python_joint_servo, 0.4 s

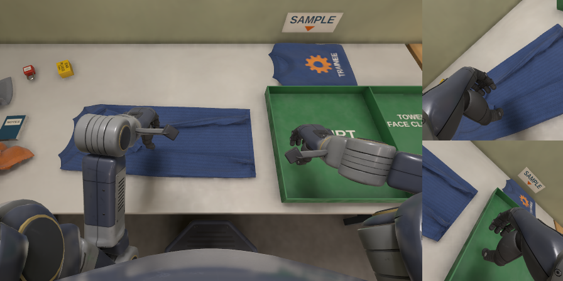R joints 83 88 -124 137 23 -56 79, 340 -241 155, 0 0 -100, 100 0 0, 42, tips 15 19 124, 21 75 125, 4 76 125, -13 76 122, -28 77 109. L joints 17 1 -27 133 -6 -97 8, 379 162 172, 0 0 -100, -100 0 0, 42, tips 15 -18 124, 21 -75 125, 4 -76 125, -12 -76 122, -27 -78 110. Torso joints 640. Base. Head 0 62. Camera 97 -1 682, 47 0 -88, 0 -100 0
right.servo_j([1.451, 1.531, -2.169, 2.398, 0.398, -0.976, 1.371])
right.gripper.move(0.042)
right.move_thumb(0.015, 0.019, 0.124)
right.move_index(0.021, 0.075, 0.125)
right.move_middle(0.004, 0.076, 0.125)
right.move_ring(-0.013, 0.076, 0.122)
right.move_little(-0.028, 0.077, 0.109)
left.servo_j([0.298, 0.009, -0.476, 2.318, -0.104, -1.689, 0.137])
left.gripper.move(0.042)
left.move_thumb(0.015, -0.018, 0.124)
left.move_index(0.021, -0.075, 0.125)
left.move_middle(0.004, -0.076, 0.125)
left.move_ring(-0.012, -0.076, 0.122)
left.move_little(-0.027, -0.078, 0.110)
torso.move(0.640)
base.move(0.000, 0.000, 0.000)
head.move(0.000, 1.083)

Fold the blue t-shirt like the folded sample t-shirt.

right.servo_j([1.383, 1.434, -2.199, 2.391, 0.326, -1.076, 1.408])
right.move_thumb(0.015, 0.018, 0.124)
right.move_ring(-0.012, 0.075, 0.122)
right.move_little(-0.027, 0.077, 0.109)
left.servo_j([0.197, 0.214, -0.532, 2.082, -0.105, -1.654, 0.322])
left.move_thumb(0.015, -0.019, 0.124)
